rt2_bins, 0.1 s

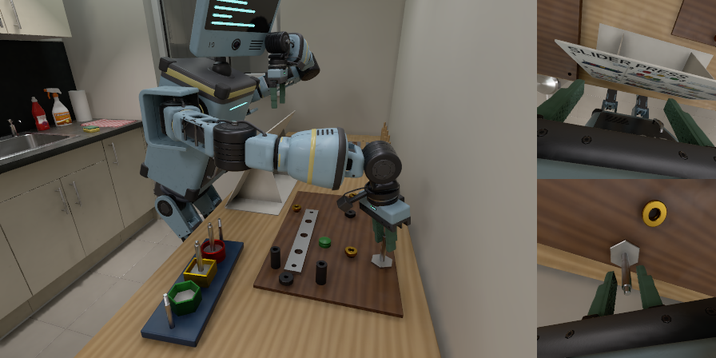R 671 -405 72, 17 13 -98, -59 81 0, 28. L 289 76 312, 0 0 -100, 0 -100 0, 110. Base. Camera 583 -1018 478, -28 88 -39, 96 29 -3

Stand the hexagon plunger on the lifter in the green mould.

0 128 128 126 128 128 128 190 128 128 128 128 128 128 0 128 128 128
